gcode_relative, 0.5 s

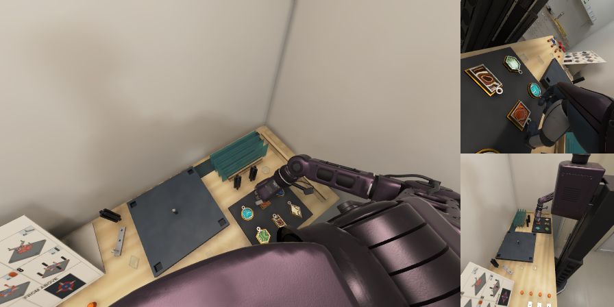R 281 -211 902, 17 5 -98, -27 96 0, 20, tips 14 17 90, 14 62 92, 5 37 62, -9 34 55, -18 34 49. Base. Camera 115 -26 1555, 50 -17 -85, -33 -95 0

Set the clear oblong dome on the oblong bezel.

G91 G1 X-30.2 Y75.7 Z-2.6 A0.0 B0.0 C-0.5 S14.4
M100 (thumb) 0.1 1.6 0.0
M100 (index) 0.0 -3.8 -0.8
M100 (middle) 0.0 0.0 0.6
M100 (ring) 0.2 0.5 0.3
M100 (little) 0.4 -1.0 0.3
